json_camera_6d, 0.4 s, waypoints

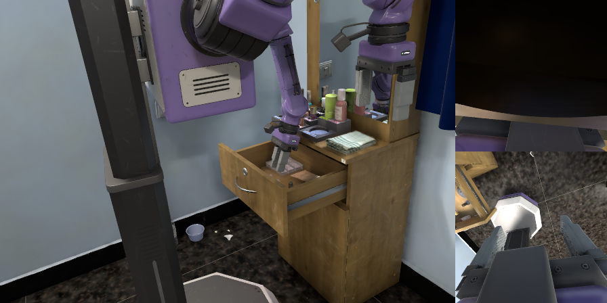R 297 -88 704, 9 90 42, 32 37 -87, 94. L 173 50 1249, -22 94 27, 40 34 -85, 27. Base. Camera 1159, -9 -91 -41
{"right": {"position": [0.297, -0.088, 0.704], "rotation": [0.941, -0.217, 0.259, 0.325, 0.366, -0.872], "gripper": 0.094}, "left": {"position": [0.173, 0.050, 1.249], "rotation": [0.890, 0.080, 0.450, 0.398, 0.345, -0.850], "gripper": 0.027}, "base": [0.000, 0.000, 0.000]}

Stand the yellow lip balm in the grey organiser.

{"right": {"position": [0.297, -0.088, 0.704], "rotation": [0.941, -0.217, 0.259, 0.325, 0.366, -0.872], "gripper": 0.094}, "left": {"position": [0.160, 0.102, 1.266], "rotation": [0.890, 0.080, 0.449, 0.398, 0.345, -0.850], "gripper": 0.027}, "base": [0.000, 0.000, 0.000]}
